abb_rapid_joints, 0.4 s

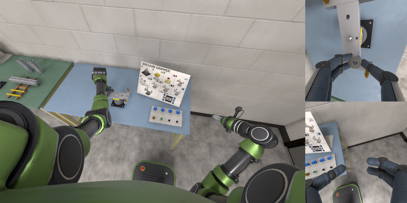R joints 35 -12 137 52 -102 75, 444 -329 332, 59 -13 -80, -20 -98 1, 44, tips 0 -31 129, 12 30 131, -12 30 131. L joints 23 30 61 -16 -111 -30, 596 469 154, 28 7 -96, -96 9 -27, 21, tips 0 18 144, 12 -20 146, -12 -19 146. Torso joints 828. Base. Camera 101 13 969, 51 9 -85, 18 -98 0
T_ROB_R: MoveAbsJ [34.9,-12.1,136.9,51.9,-101.8,75.0], vmax, fine, tool0;
T_ROB_R: g_MoveTo 43.8;
T_ROB_R: Set_thumb [0.0,-30.9,129.3];
T_ROB_R: Set_index [11.5,29.9,130.8];
T_ROB_R: Set_middle [-11.5,30.1,131.0];
T_ROB_L: MoveAbsJ [23.5,30.5,61.3,-16.4,-110.6,-29.7], vmax, fine, tool0;
T_ROB_L: g_MoveTo 21.0;
T_ROB_L: Set_thumb [0.0,18.5,143.9];
T_ROB_L: Set_index [11.5,-19.9,146.4];
T_ROB_L: Set_middle [-11.5,-19.5,146.4];
Set_torso [828.1];
Set_base [0.0,0.0,0.0];

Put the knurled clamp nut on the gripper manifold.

T_ROB_R: MoveAbsJ [35.1,-12.2,137.1,52.0,-101.9,74.9], vmax, fine, tool0;
T_ROB_R: g_MoveTo 43.7;
T_ROB_R: Set_thumb [0.0,-30.7,129.2];
T_ROB_R: Set_index [11.5,30.0,130.8];
T_ROB_R: Set_middle [-11.5,30.2,131.0];
T_ROB_L: MoveAbsJ [24.4,43.1,39.9,4.2,-110.7,9.2], vmax, fine, tool0;
T_ROB_L: g_MoveTo 6.2;
T_ROB_L: Set_thumb [0.0,-7.4,131.9];
T_ROB_L: Set_index [11.5,3.7,136.8];
T_ROB_L: Set_middle [-11.5,3.7,137.2];
Set_base [-0.1,-0.2,0.0];
